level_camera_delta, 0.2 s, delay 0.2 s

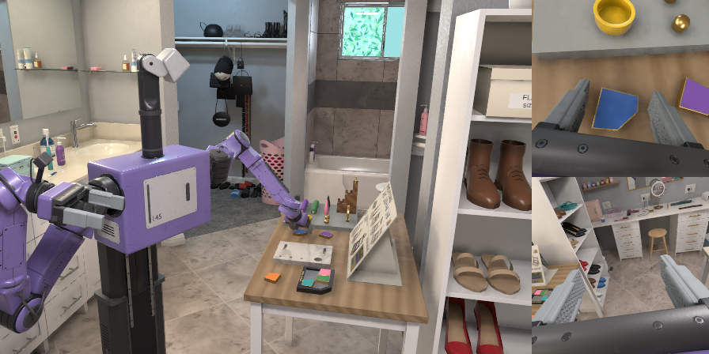R -314 327 856, 98 18 -7, -8 2 -100, 94. L 173 782 1871, 32 72 61, 89 0 -46, 74. Base. Camera 809, 0 28 96, 100 -1 0

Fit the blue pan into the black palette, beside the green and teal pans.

R500500500 L500500500500500500469 B500500500
